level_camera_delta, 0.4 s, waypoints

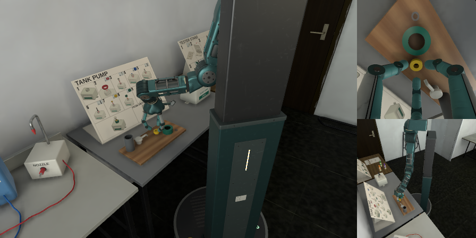R -131 640 922, 0 100 0, -32 0 -95, 39, tips 0 -28 153, 24 14 152, -24 14 152. Base. Camera 692, -2 54 84, 100 3 0

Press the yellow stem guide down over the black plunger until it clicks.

R500522500500500500499t500500500i500500500m500500500 B500500500
